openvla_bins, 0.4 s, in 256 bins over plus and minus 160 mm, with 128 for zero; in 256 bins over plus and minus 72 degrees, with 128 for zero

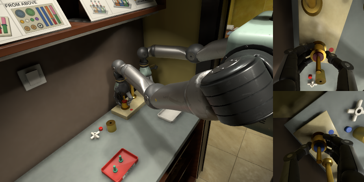R 65 -39 1205, 10 84 53, 42 44 -79, 35, tips 0 -25 144, 23 21 145, 0 27 147, -23 21 145. L -71 69 1053, 11 85 51, 83 20 -52, 34, tips 0 26 144, 23 -20 145, 0 -26 147, -23 -20 145. Base. Camera 664, -9 -85 -51

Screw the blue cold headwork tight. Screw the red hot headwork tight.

129 128 127 136 194 168 40 128 130 128 128 126 128 128 125 128 128 126 128 127 128 128 136 194 168 38 128 128 128 128 129 128 128 130 128 128 130 128 128 128 128
